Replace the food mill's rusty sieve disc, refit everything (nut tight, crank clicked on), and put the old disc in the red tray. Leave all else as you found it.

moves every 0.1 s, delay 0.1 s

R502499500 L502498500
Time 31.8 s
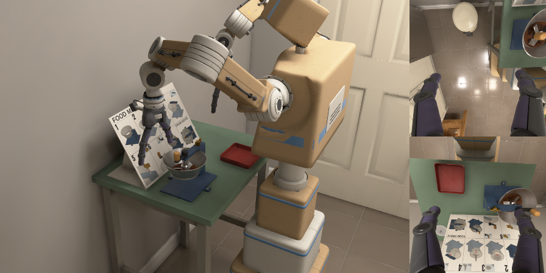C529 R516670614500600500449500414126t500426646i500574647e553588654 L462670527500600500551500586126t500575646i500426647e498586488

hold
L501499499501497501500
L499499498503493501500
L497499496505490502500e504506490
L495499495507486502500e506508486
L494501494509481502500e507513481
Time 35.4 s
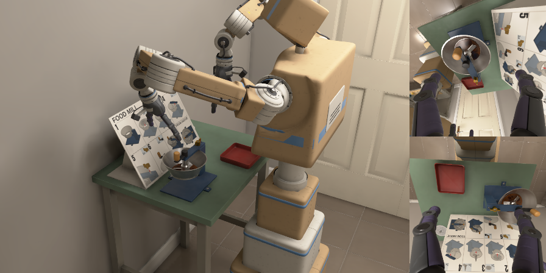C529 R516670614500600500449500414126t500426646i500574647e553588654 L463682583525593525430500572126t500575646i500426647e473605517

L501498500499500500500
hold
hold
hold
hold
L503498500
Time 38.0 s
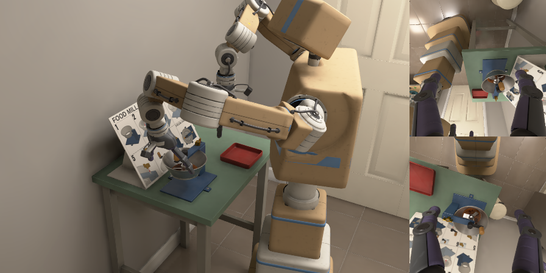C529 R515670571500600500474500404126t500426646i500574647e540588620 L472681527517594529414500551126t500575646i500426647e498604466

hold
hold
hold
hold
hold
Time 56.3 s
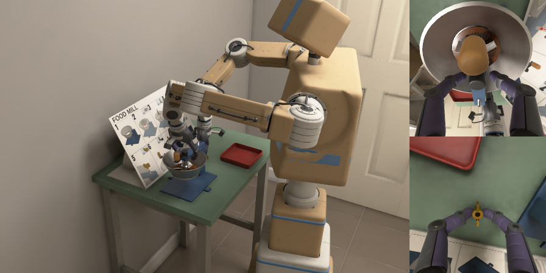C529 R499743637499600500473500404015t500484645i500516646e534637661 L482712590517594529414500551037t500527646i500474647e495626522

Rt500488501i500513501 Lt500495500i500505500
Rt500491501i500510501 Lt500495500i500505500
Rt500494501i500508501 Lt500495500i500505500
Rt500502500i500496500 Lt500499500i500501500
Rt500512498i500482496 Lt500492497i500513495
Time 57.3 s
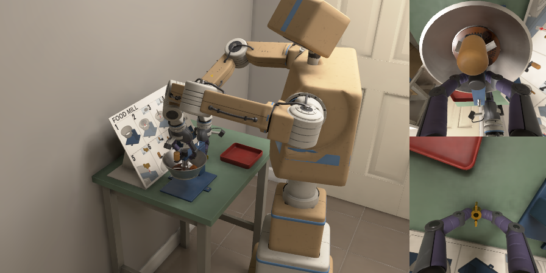C529 R499743637499600500473500404017t500481644i500515644e534637661 L482712590517594529414500551022t500519645i500481646e495626522

Rt500490503i500509502
Rt500493502i500506501
R502500500
R502498500
R502490500
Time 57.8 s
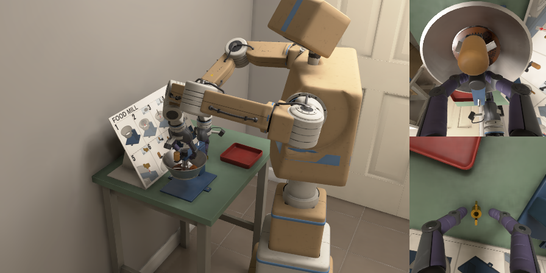C529 R499743637499600500473500404039t500472647i500528647e534637661 L482712589517594529414500551021t500519645i500481646e495626522

R501479499500499500500t500498500i500498500
R501466497500496501500t500504499i500497500
R500455494501492502500t500505499
R501448491501486504500
R501445488501480506500t500502499
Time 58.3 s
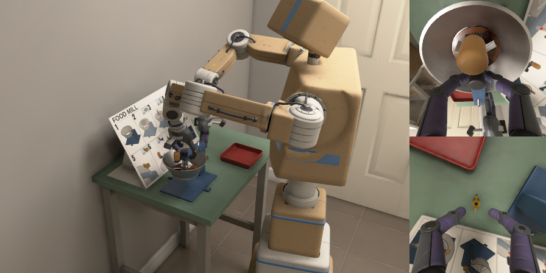C529 R498729636497600500479500402038t500472647i500526647e535628664 L482712590517594529414500551021t500519645i500481646e495626522

R503446487501476507500i500499500e512461506
R508453488500474507500e515466508
R512462489499473508500e519474513
R515468490498472508500
R514475492498476506500
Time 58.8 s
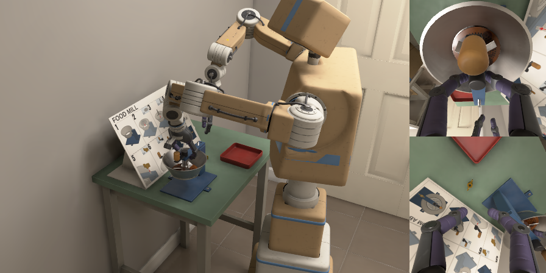C529 R502702630482598495529501404034t500474646i500525647e546607672 L482712590517594529414500551021t500519645i500481646e495626522

R510482494498483504500
R506489496498491502500
L501499498
hold
hold
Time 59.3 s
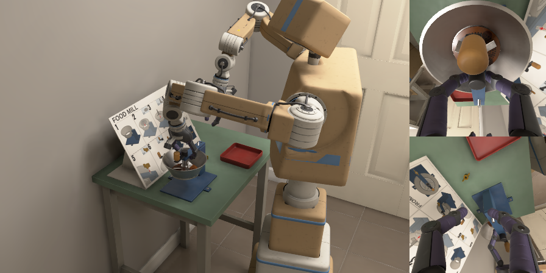C529 R505695628478597488549500413034t500474646i500525647e551605675 L482712590517594529414500551021t500519645i500481646e495626522

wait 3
R500499498
hold
R501498498
hold
hold
L501496498
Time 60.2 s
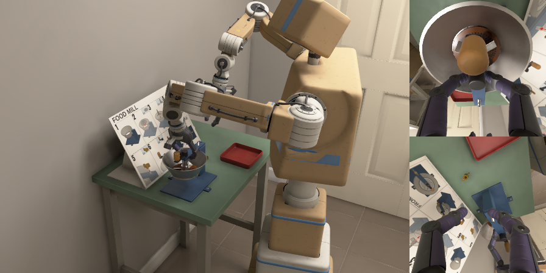C529 R505695628478597488549500413034t500474646i500525647e551605675 L482712590517594529414500551021t500519645i500481646e495626522

L501493498
L501487499
L501480499
L501471498
L502465497
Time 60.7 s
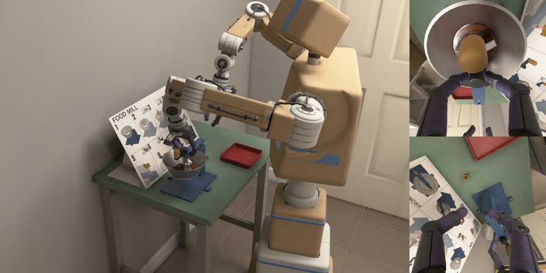C529 R505695628478597488549500413034t500474646i500525647e551605675 L482707590517594529414499551022t500519645i500481646e495623521

L501461495
L498461491
L492471480
R500499497 L487482467
R497499492 L482491456
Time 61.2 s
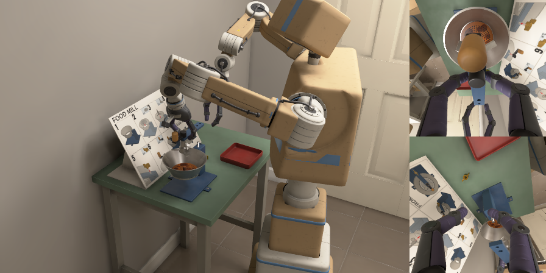C529 R505695628478597488549500413034t500474646i500525647e550605675 L479688584517594529414499551021t500519645i500481646e494611512

R493499485 L479497450e494494466
R487499475501499500500 L477499446e496494465
R482499466 L478499447
R479500460 L479499449
R478501458 L481499454
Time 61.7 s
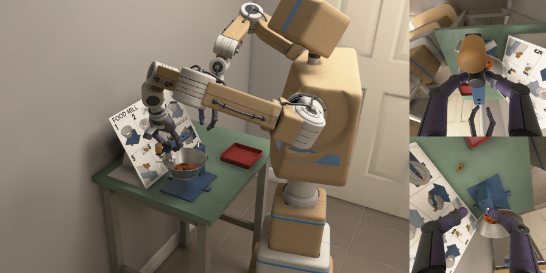C529 R498696616479597489549501413034t500474646i500525647e540605662 L467688556517594530414499551021t500519645i500481646e492608492

R477501458e478504458 L486498465
R477502459e481505457 L492498478
R481509465e484510462 L498499491
R485518472 L501498498
R489528480
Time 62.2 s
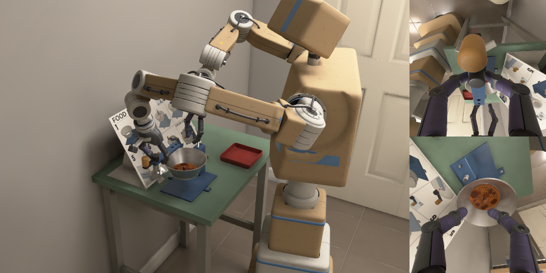C529 R485699594479597489549501413034t500474646i500525647e530610640 L460688543517594530414499551021t500519645i500481646e492608487

R492535484
R495535489
R497532493
R499526498
R501520500
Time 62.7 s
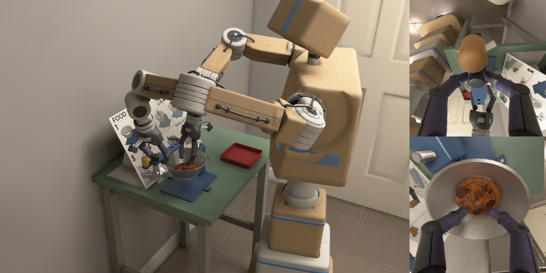C529 R481718586479597489550501413034t500474646i500525647e526624632 L460688543517594529414500551021t500519645i500481646e492608487

R502512501
R502507501500500500500
hold
R501501502
hold
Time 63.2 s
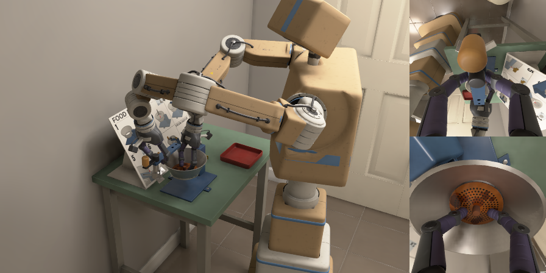C529 R481722586479597488550500413034t500474646i500524646e525626631 L461688543517594529414499551021t500519645i500481646e492608487

hold
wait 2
Ri500501500 L502498501
Ri500501501 L502498502
hold
hold
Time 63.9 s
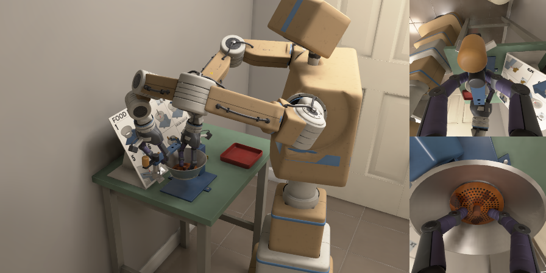C529 R481723586479597488550500413034t500474646i500525646e525626631 L461688543517594529414500551021t500519645i500481646e492608487

Rt500504499i500494499
Rt500507498i500489497
Rt500510497i500485495
Rt500509498i500486496
R502497500t500507499i500490498
R502494500t500506499i500493499
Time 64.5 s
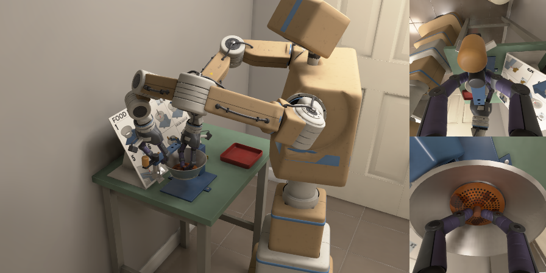C529 R481723586479597489550500413011t500484643i500512643e525626631 L460688543517594529414500551021t500519645i500481646e492608487

R502486501t500503500i500497500
R502476501t500501501i500500501
R503466504
R506457508t500503499i500497499e507469511
R513456517t500505498i500494498
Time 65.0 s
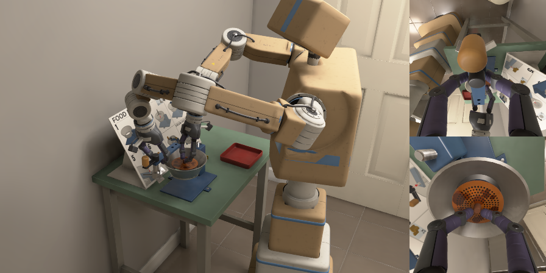C529 R482708588479597489549501413009t500486644i500512644e527616635 L460688543517594529414500551021t500519645i500481646e492608487

R521463528t500505499i500493498
R529475538t500500502i500502503
R537487545t500499503i500502504
R541497546t500500502i500502503e523493548
R536502538t500503501i500497501e521497539
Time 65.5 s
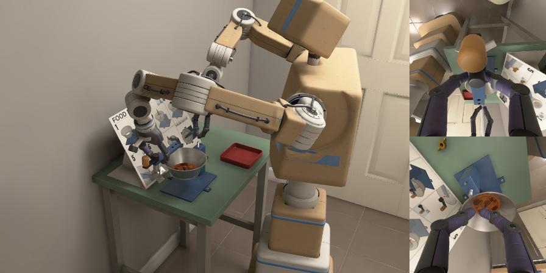C529 R498697608478597489549501413005t500488646i500510647e538606658 L461688543517594529414500551021t500519645i500481646e492608487

R520503519t500505500i500495500
R506501505t500505500i500495500
Rt500501499i500498499
Rt500506497i500492496
Rt500510495i500486493
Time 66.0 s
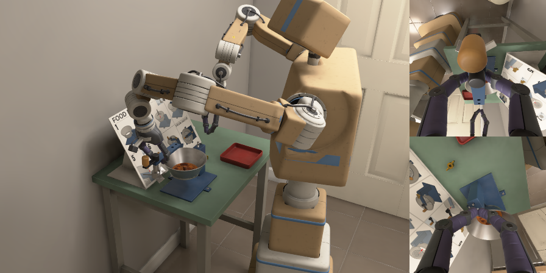C529 R502698613479597489550501413000t500492646i500506646e541606663 L460688543517594529414500551021t500519645i500481646e492608487

Rt500511496i500484493
Rt500503499i500494498
Rt500502499i500496498
R500499499t500501499i500497498
R496499494t500495500i500504500
R491500488t500486500i500514500
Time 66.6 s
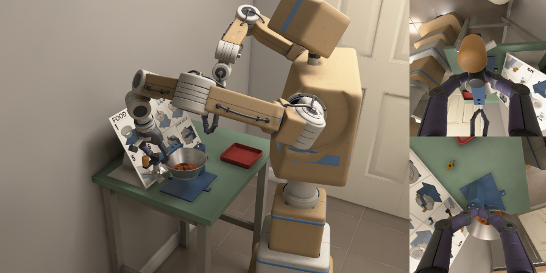C529 R501698612479597489550501413000t500492646i500506646e540606662 L461688543517594529414500551021t500519645i500481646e492608487

R483501479t500482500i500519500
R476501471
R473502468
R473505467499500501500
R477511470t500500501
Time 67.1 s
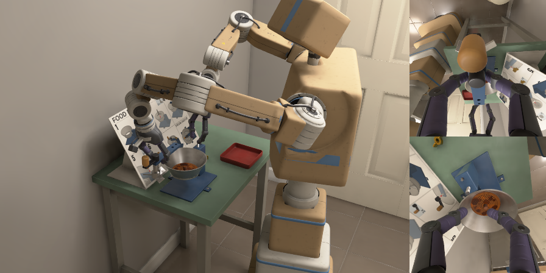C529 R488700597480597488550500413034t500474646i500525646e531610646 L460688543517594529414500551021t500519645i500481646e492608487

R481517474t500501500
R487524481
R493528488e493519480
R497526494e495518487
R500521498
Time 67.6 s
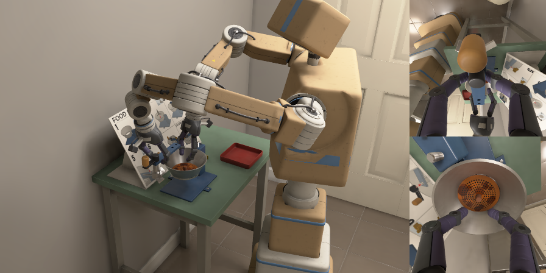C529 R481713587480597488550500413034t500475646i500525646e526620633 L460688543517594529414500551021t500519645i500481646e492608487

R502515500
R502508501
hold
hold
hold
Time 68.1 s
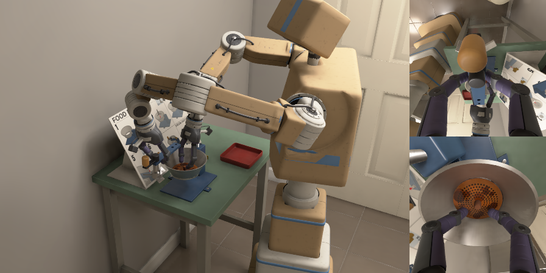C529 R481718587479597488550500413034t500475646i500525646e526623633 L461688543517594529414500551021t500519645i500481646e492608487

hold
hold
R502499502
R502499503
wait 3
R502500500
R502503500
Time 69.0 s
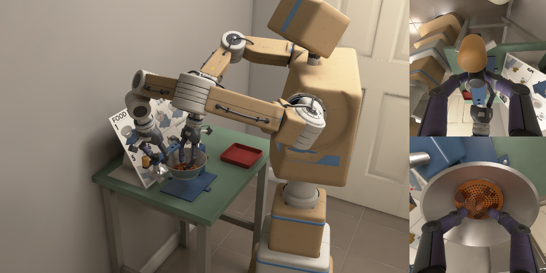C529 R481718587479597488550500413034t500475646i500525646e526623633 L461688543517594529414500551021t500519645i500481646e492608487

R501506500
R501507500
R501506500
R502504500
R502501501
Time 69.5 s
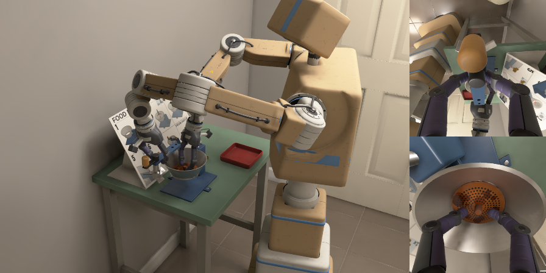C529 R481722587479597488550500413034t500475646i500525646e525626633 L460688543517594529414500551021t500519645i500481646e492608487

hold
Ri500500501
hold
Rt500504501i500496501
Rt500504500i500495500
Rt500505500i500495500
Rt500505500i500494500
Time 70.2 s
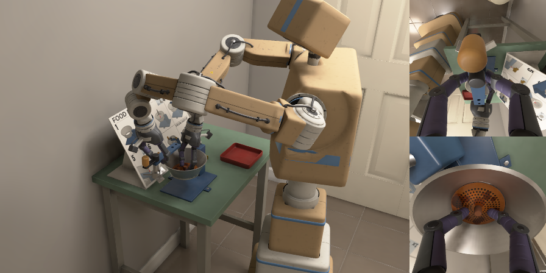C529 R481722587479597488550500413028t500478646i500523647e525626633 L461688543517594529414500551021t500519645i500481646e492608487

Rt500505500i500495500
Rt500505500i500495500
Rt500505500i500494500
Rt500505500i500495500
Rt500505500i500495500
